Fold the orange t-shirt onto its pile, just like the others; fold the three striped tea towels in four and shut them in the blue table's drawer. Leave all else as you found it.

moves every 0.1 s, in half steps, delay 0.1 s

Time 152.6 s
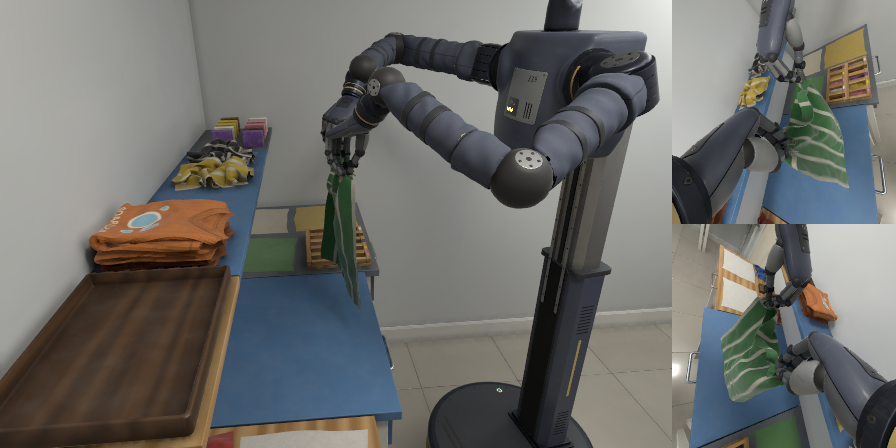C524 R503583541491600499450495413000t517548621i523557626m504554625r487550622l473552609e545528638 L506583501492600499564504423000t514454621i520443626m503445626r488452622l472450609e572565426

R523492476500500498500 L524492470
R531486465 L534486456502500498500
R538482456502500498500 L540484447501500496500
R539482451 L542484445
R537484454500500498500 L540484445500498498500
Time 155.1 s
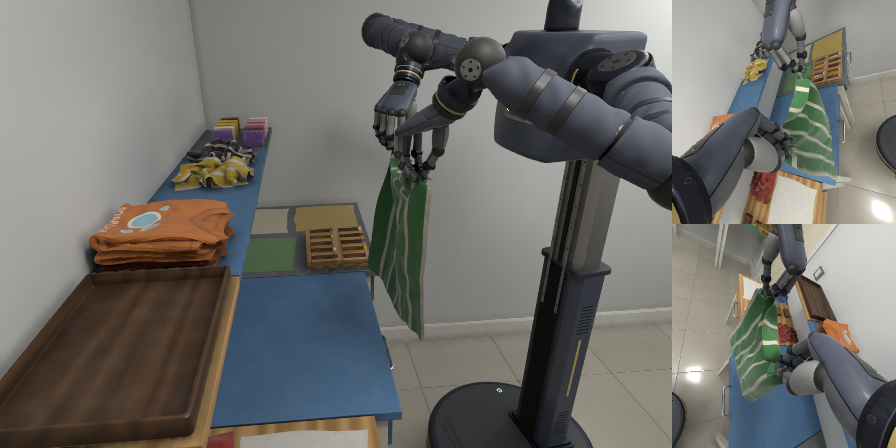C524 R534570499499600500451499413000t517548621i523557626m504554625r487550622l473552609e529514600 L538570451499600500565500424000t514454621i520443626m503445626r488452622l472450609e614555396

hold
hold
hold
hold
hold
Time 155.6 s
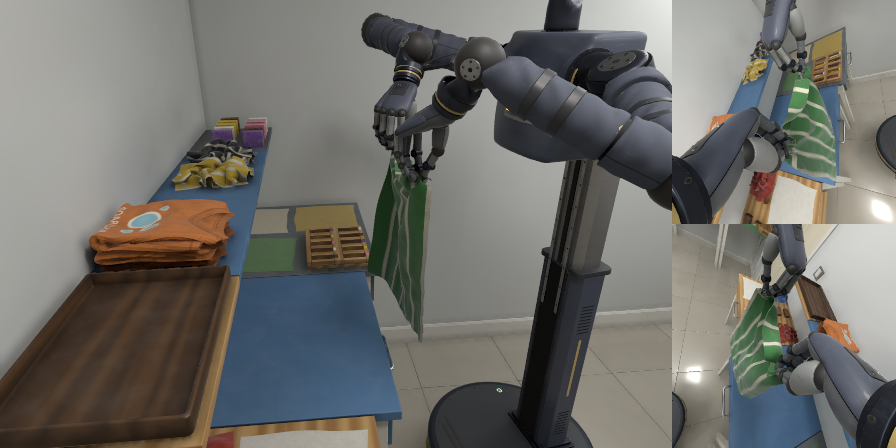C524 R534570499499600500451499413000t517548621i523557626m504554625r487550622l473552609e529514600 L538570451500600500565500424000t514454621i520443626m503445626r488452622l472450609e614555396

hold
hold
hold
hold
hold
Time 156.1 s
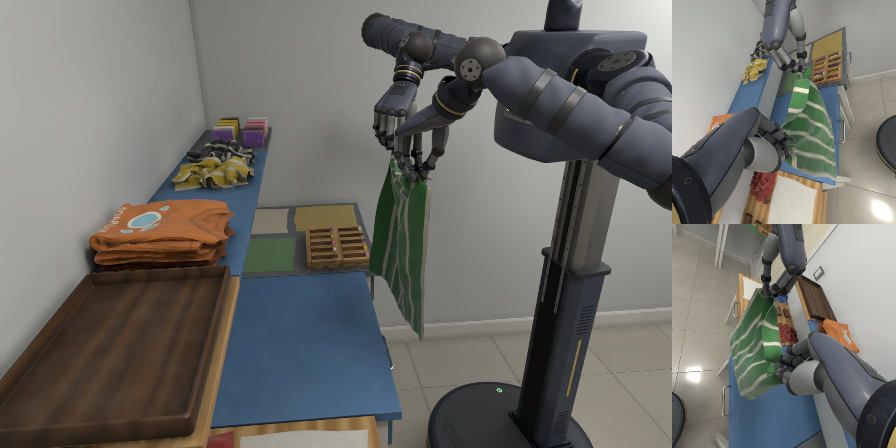C524 R534570499499600500451499413000t517548621i523557626m504554625r487550622l473552609e529514600 L538570451499600500565500424000t514454621i520443626m503445626r488452622l472450609e614555396

hold
hold
hold
hold
hold
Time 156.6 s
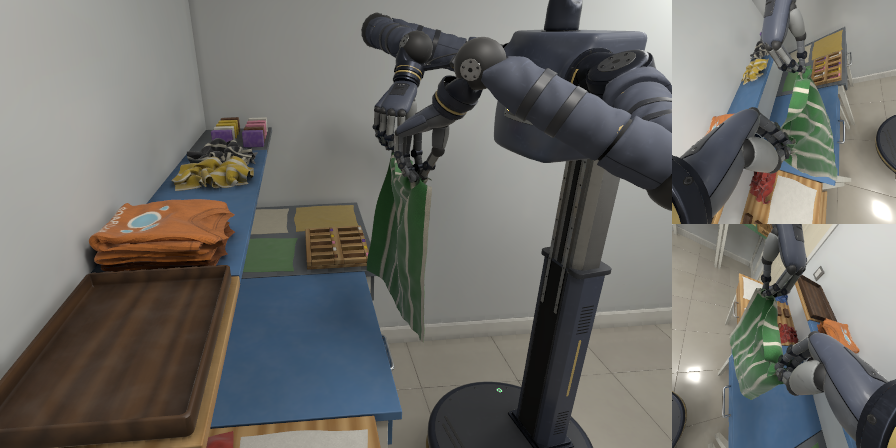C524 R534570499499600500451499413000t517548621i523557626m504554625r487550622l473552609e529514600 L538570451499600500565500424000t514454621i520443626m503445626r488452622l472450609e614555396

hold
hold
hold
hold
hold
